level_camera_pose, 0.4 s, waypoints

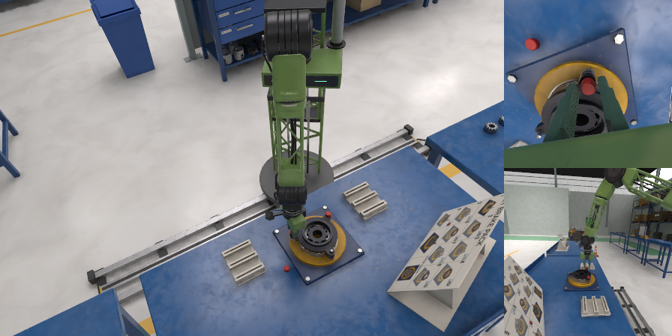R 33 1131 696, 0 100 0, -37 0 93, 30. Base. Camera 1212, -8 74 67, 99 10 0
R508783424500600500463500593030 B500500500

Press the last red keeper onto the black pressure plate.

R508778424500600500463500593030
